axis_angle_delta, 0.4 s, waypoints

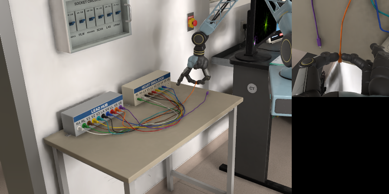R 547 -471 51, 10 -5 -99, 99 -6 10, 5, tips 0 -16 157, 30 97 175, 0 12 160, -30 98 175. Base. Camera 259 1490 799, 27 -88 -38, -96 -27 -6

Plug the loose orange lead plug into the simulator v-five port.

position: 4.3 2.2 1.3; rotation: 0.07 -0.15 0.99 29.7; gripper: 0.0; thumb: 0.0 1.3 -0.7; index: 0.0 -0.3 0.1; middle: 0.0 -2.1 -1.2; ring: 0.0 -0.3 0.1
base: -0.1 0.0 0.0
